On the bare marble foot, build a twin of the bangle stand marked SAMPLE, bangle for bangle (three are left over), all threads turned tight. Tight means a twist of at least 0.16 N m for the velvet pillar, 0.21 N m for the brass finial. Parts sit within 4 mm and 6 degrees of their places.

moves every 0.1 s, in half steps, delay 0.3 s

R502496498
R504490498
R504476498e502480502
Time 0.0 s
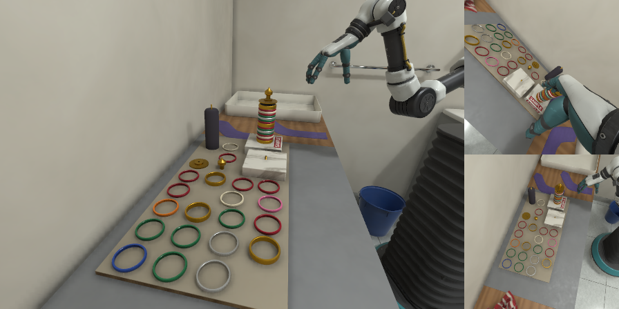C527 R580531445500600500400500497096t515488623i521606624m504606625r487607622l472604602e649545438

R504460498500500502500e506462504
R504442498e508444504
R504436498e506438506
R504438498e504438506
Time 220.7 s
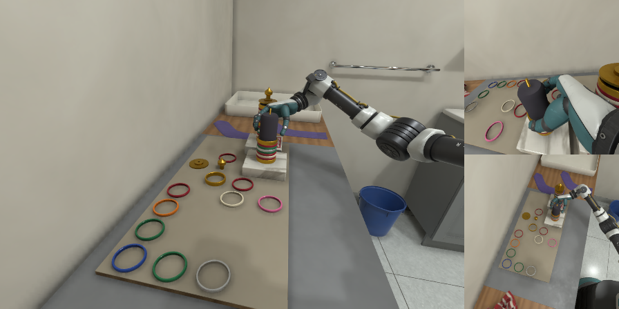C527 R534566436466563430407490537071t515506625i524591626m506591626r490540565l479539559e622561400

R453408436498534502500
R430434425498534502500
R410468422498532500500
R398496427500528500500
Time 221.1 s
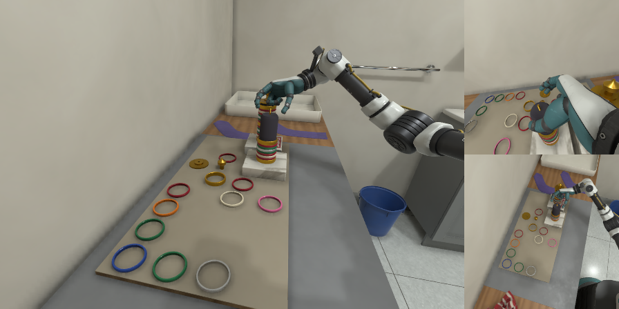C527 R532548432455563436414490550074t515503624i524591626m506591626r490540566l478539560e627558401

R395522437500522500500
R393538443502518500500
R397550449502514500500
R402558453502510500500
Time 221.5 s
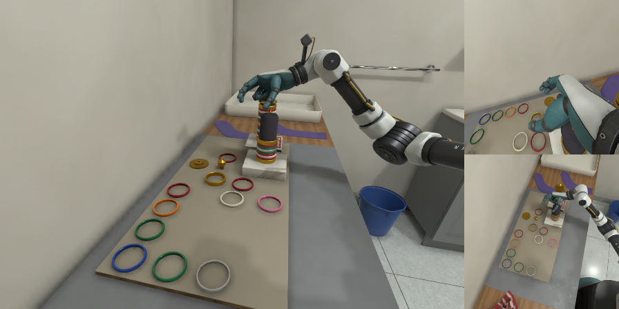C527 R515544419444563446426490566074t515502624i524591626m506591626r490540566l478539560e619565398

R404568455502508498500
R406572459504506498500
R408578458504504498500
R412580460504504498500
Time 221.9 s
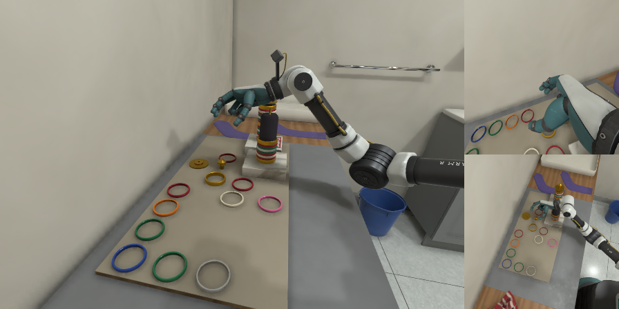C527 R493555409439563452432490572074t515502624i524591626m506591626r490540566l478539560e594578382

R416586460
R420590462504504498500
R428594465
R440598469502504498500
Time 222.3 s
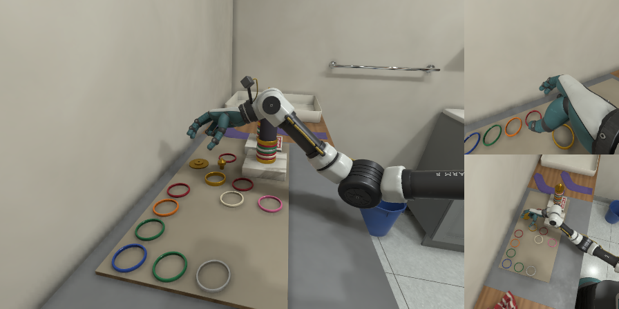C527 R478569403439565454433490574074t515502624i524591626m506591626r490540566l478539560e585581371

R459592478502504498500
R477578485502506498500
R492546492502504500500
R500518496
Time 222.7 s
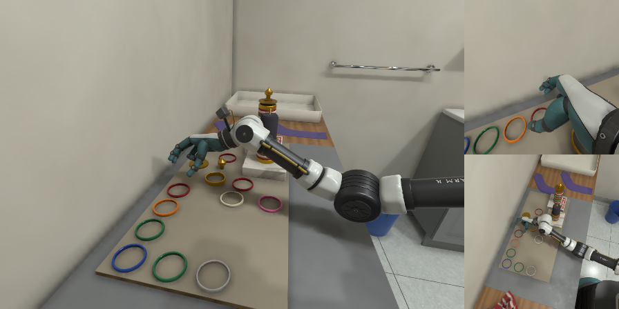C527 R465587396440566455434490574074t515502624i524591626m506591626r490540566l478539560e577582360

hold
hold
hold
hold
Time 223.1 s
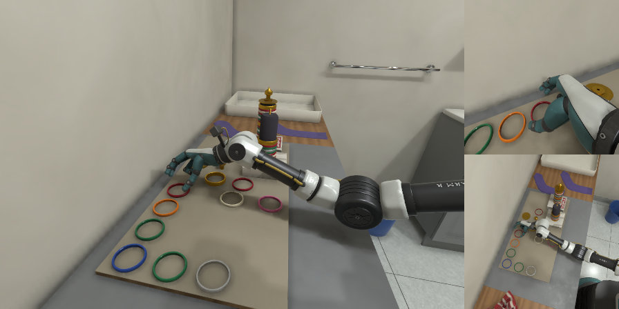C527 R462595395439567457435490576074t515502624i524591626m506591626r490540566l478539560e576584357

hold
hold
R502494500
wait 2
R504496498
hold
R504498498
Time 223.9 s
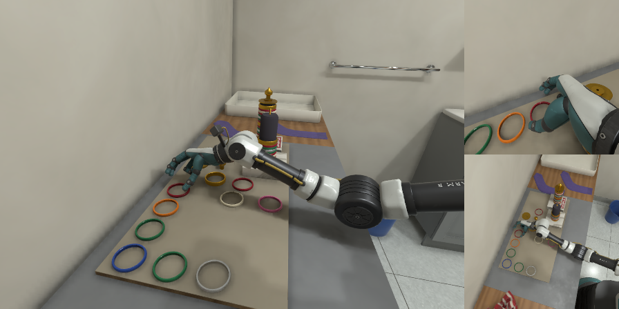C527 R462595396439567457436490576074t515502624i524591626m506591626r490540566l478539560e576584357

R502510498
R502524498
R502532498
R502532498t500505500i500496500m500495500
R502528498
R502526496i500496500m500495500
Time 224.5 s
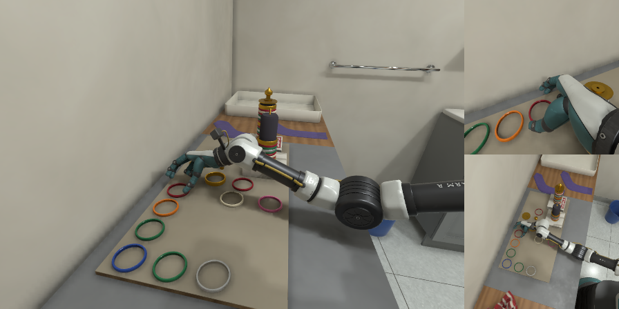C527 R462598396439567457435490576074t515502624i524591626m506591626r490540566l478539560e576585357

R504518496t499504500i500496500m500496500
R502516496t498505500i500496500
Rt497504500i500499500r500500499l500500499
Rt496507500i500499500m499496499r500500497l501500497
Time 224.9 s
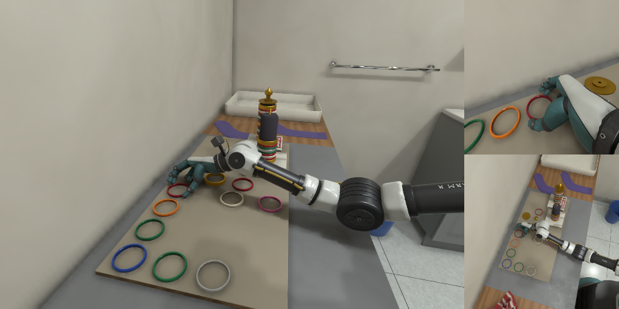C527 R463603396439566457435489576066t518506624i524587626m506586626r490540566l478539560e577586357

hold
Rt496508500i500499500m499495499r500500497
Rr500500497l501500497
R500510494t496507500m499496500
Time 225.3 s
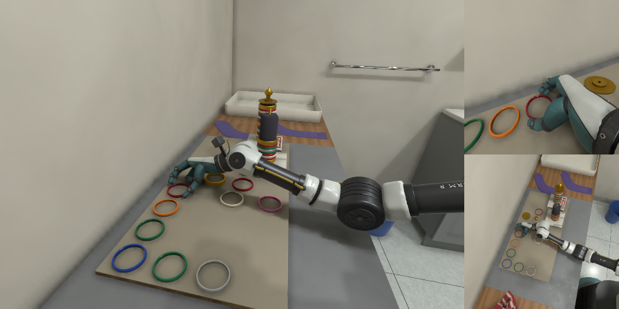C527 R463603396439566457435489575064t519506624i524584626m507586625r490540564l479539558e577585357

R500502494t496506500r500500497
R500498494r500501498l500501499
R500494494t496505500i500501500r500501499
R502490494r500501500l500501501
R502484496t498504500m500497500r500500501l500500501
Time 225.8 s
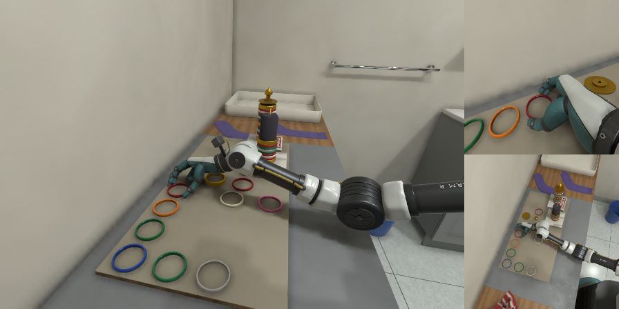C527 R463603396439566457435490575064t519506624i524584626m507586625r490540561l479539555e577585357

R502476496l500500501
R502464498t500503500r500500501
R508448498t501503500r500500501l500500501
R516430499500498500500
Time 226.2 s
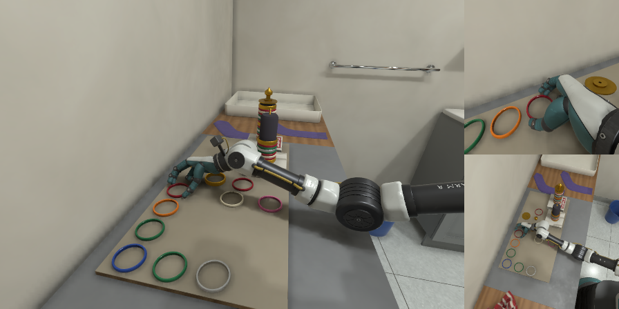C527 R462602396439567457435490576063t516507624i524585626m506586625r490541561l479540555e577586357

R532410502500494500500
R550396506500492500500
R569394511500490500500
R579396514500490500500
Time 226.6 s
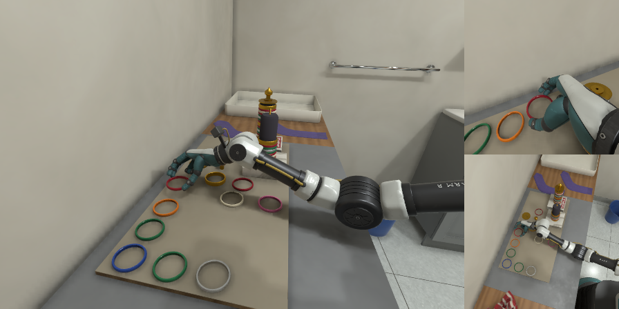C527 R464592396439567457435490575063t517507624i524585626m506586625r490541562l478540556e577584359

R583398522500488500500
R585400528500488500500
R586404534500486500500
R586406540500484500500
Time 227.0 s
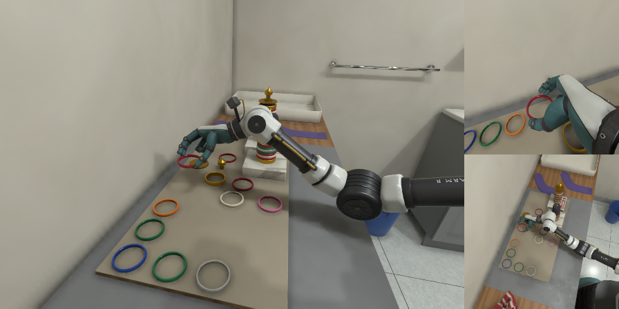C527 R476573399442567454431489572063t517507624i524585626m506586625r490541562l478540556e583583368

R586410548500482500500
R587412556500482500500
R587418562500482500500
R587424566500482500500
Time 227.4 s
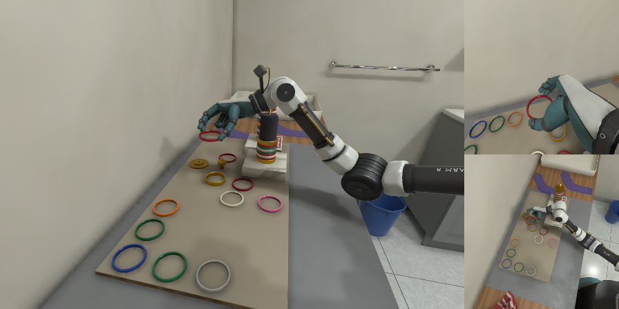C527 R490559404445567450426489566063t517507624i524585626m506586625r490541562l478540556e590578378

R591436568500480500500
R595448567500480500500
R603466563500480500500
R607488557500482500500
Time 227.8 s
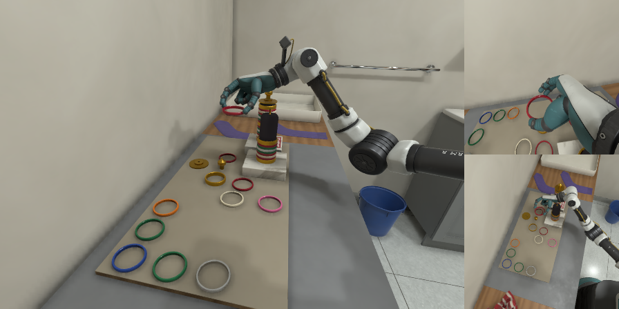C527 R506544416451567444419489557063t517507624i524585626m506586625r490541562l478540556e598566389

R594514543500484500500
R569540529500488500500
R539544512500492498500
R516528501
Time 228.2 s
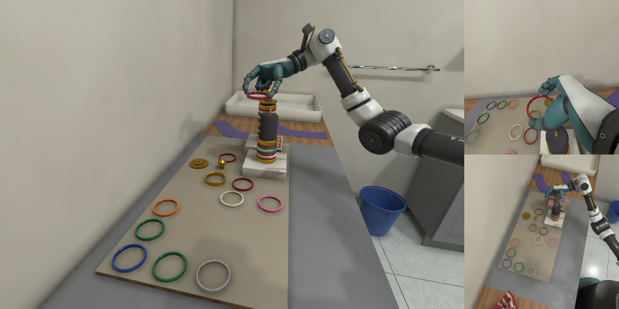C527 R524537428459567438412489547063t517507624i524585626m506586625r490541562l478540556e607555396

hold
hold
hold
hold
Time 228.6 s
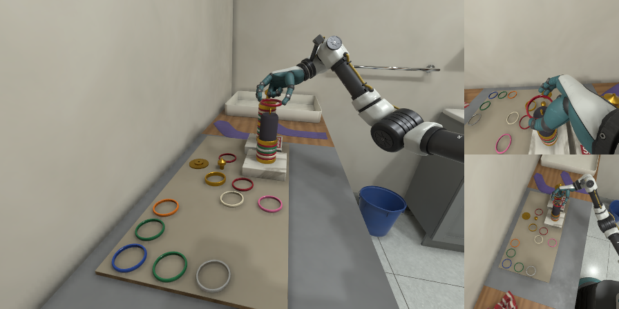C527 R533544433463567436410490541063t517507624i524585626m506586625r490541562l478540556e616556399

hold
hold
R502498494
hold
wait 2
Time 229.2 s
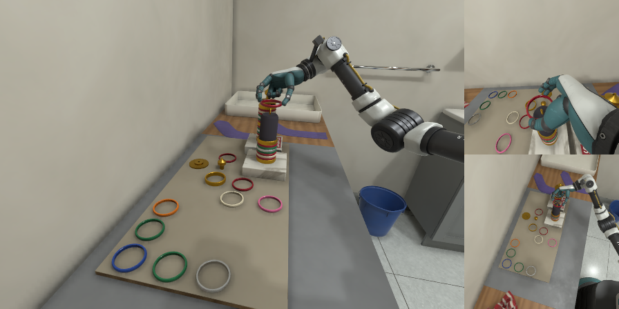C527 R533544433463567436409490541063t517507624i524585626m506586625r490541562l478540556e616556399

R504514496
R502530496
R502540496
R502534498500500502500
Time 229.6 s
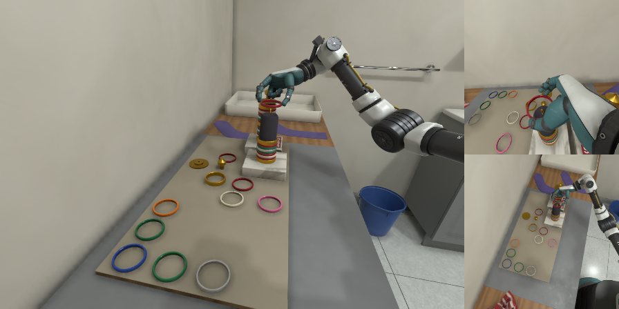C527 R533545432463567436409490541063t517507624i524585626m506586625r490541562l478540556e616556399

R504530496
R504528496
R504532496
R502536498
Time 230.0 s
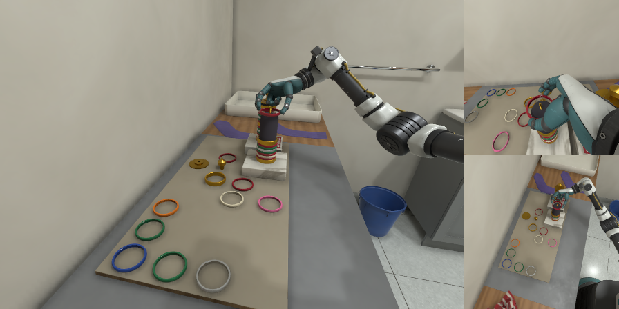C527 R533552432463567436410490541063t517507624i524585626m506586625r490541562l478540556e621559400

R502542498t498503500r500500501
R502546496
R504544496t498502500i500499500m500497500
R504530496t499500500m500499500r500500502l500500502
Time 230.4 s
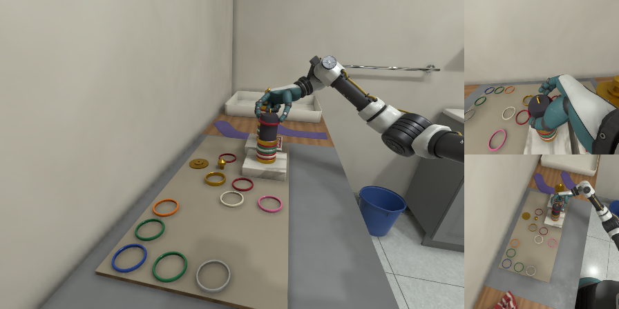C527 R533560432463567435409490541060t517510624i524585626m506585625r490541562l478540556e627560401

R504512496
Ri500499500m500498500r500500502
Rr500500502l500500501
Rt500498500i500501500m500499500
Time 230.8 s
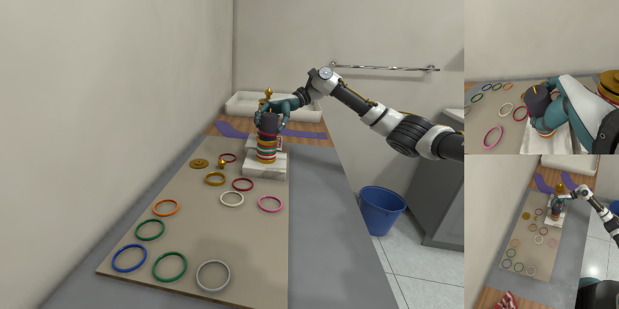C527 R533567432463567435410490541059t515511624i524584626m506585625r490541564l478540557e630561401

Rt500491500i500509500m500508500
Rt500491500m500509499l501499501
hold
Rm500502500
hold
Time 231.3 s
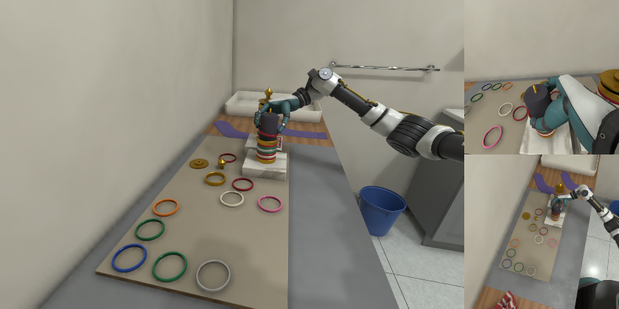C527 R533567432463567435410490541063t515508624i524586626m506586626r490541566l478540559e630561401

hold
R511476513500498500500t500502500
R515452525t500506500i500498500m500497500r500500499l500500499
R513422523500496502500t500501500i500501500m499500500r499500500l500500501
R504408508500494500500t500499500i500499500m500499500l500500501
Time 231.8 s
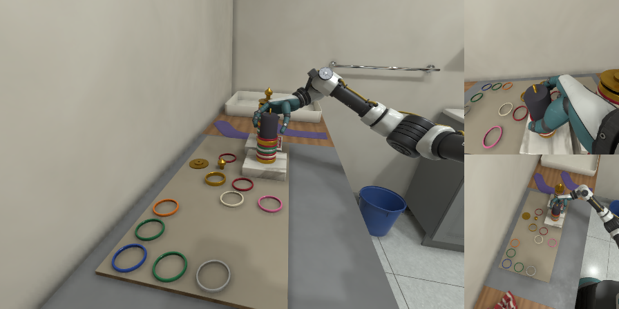C527 R533567432463567435410490541076t515501624i524592626m507593625r491541566l479539559e630561401

R491398482500492500500l500500501
R474396457498492500500
R457408432498490500500
R444426415498490500500
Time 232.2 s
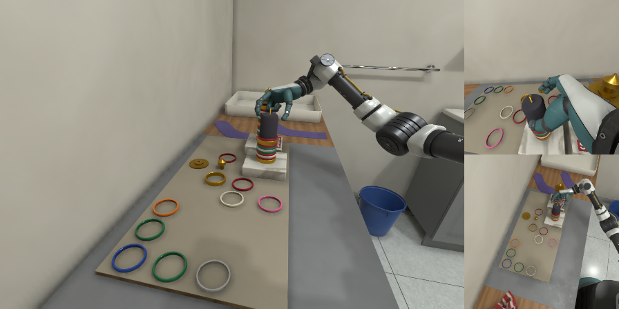C527 R534555437464567435409489539073t515504624i524592626m506592625r490540566l479539560e619558400

R433454403500490500500
R429478397500490502500
R427500395498490502500
R429516397498490502500
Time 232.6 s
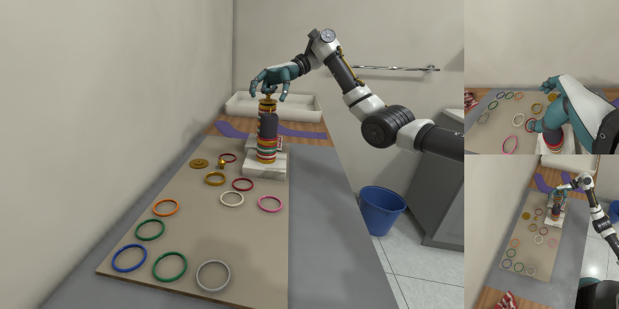C527 R527539427468566432406490534074t515503624i524591626m506591625r490541566l479539560e605552395

R429530399498488500500
R431540401498488500500
R433548401498488500500
R437554405500488502500
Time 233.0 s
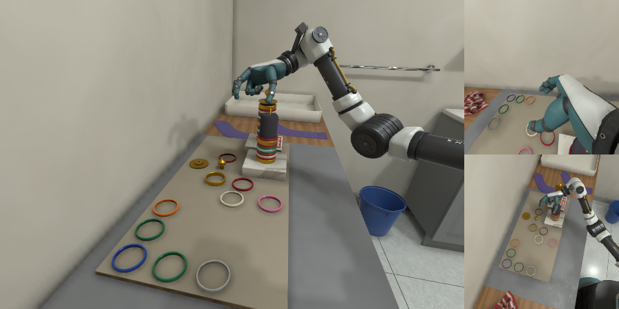C527 R514537408472565430405489528074t515503624i524591626m506591625r490541566l479539560e597558391

R439558405500488502500
R441560405498488500500
R443562405498488500500
R445564407500488500500
